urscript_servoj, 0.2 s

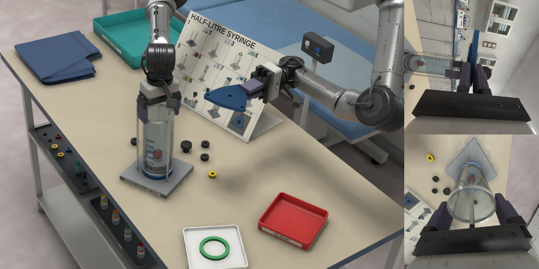R joints 57 16 -75 73 58 -85 -28, 567 -67 223, 0 0 -100, 99 -15 0, 86. L joints 39 31 -102 121 -57 -99 6, 386 84 305, 100 1 0, 0 0 100, 10. Torso joints 615. Base. Camera 1433 1037 1191, -55 -59 -59, -76 65 6
servoj([0.9971, 0.2833, -1.3059, 1.2673, 1.0182, -1.4863, -0.4813]) # right
rq_move(21) # right
servoj([0.6727, 0.5442, -1.7817, 2.1144, -0.9958, -1.7245, 0.1078]) # left
rq_move(228) # left
set_torso([0.615])
set_base([0.000, 0.000, 0.0000])

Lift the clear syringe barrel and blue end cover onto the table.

servoj([1.0138, 0.2907, -1.2954, 1.2962, 1.0293, -1.5161, -0.4693]) # right
rq_move(54) # right
servoj([0.6732, 0.5437, -1.7821, 2.1124, -1.0000, -1.7245, 0.1092]) # left
rq_move(255) # left
